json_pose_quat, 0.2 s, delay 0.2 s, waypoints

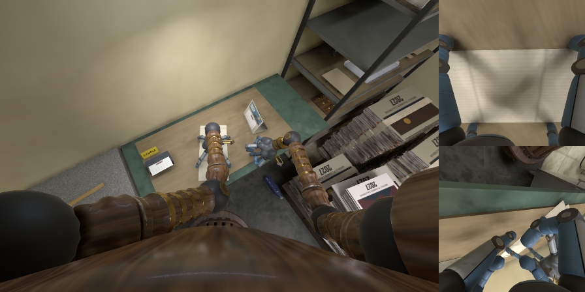R 545 -196 58, 6 59 -81, 8 80 59, 14, tips 0 1 179, 34 0 132, 0 34 132, -34 0 132. L 580 35 6, 0 0 -100, -71 -71 -1, 195, tips 0 137 159, 140 -1 161, 0 -140 160, -140 0 160. Camera 97 -2 1100, 43 0 -90, 0 -100 0
{"right": {"position": [0.545, -0.196, 0.058], "rotation": [0.016, 0.049, 0.950, 0.309], "gripper": 0.014, "thumb": [0.000, 0.001, 0.179], "index": [0.034, 0.000, 0.132], "middle": [0.000, 0.034, 0.132], "ring": [-0.034, 0.000, 0.132]}, "left": {"position": [0.580, 0.035, 0.006], "rotation": [0.003, -0.924, 0.382, -0.001], "gripper": 0.195, "thumb": [0.000, 0.137, 0.159], "index": [0.140, -0.001, 0.161], "middle": [0.000, -0.140, 0.160], "ring": [-0.140, 0.000, 0.160]}}

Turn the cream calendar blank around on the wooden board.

{"right": {"rotation": [0.015, 0.050, 0.952, 0.302], "gripper": 0.013, "thumb": [0.000, 0.000, 0.179]}, "left": {"position": [0.576, 0.015, 0.004], "rotation": [0.002, -0.857, 0.516, 0.000], "thumb": [0.000, 0.138, 0.159], "index": [0.139, 0.001, 0.161], "middle": [0.001, -0.138, 0.162], "ring": [-0.137, 0.000, 0.162]}}
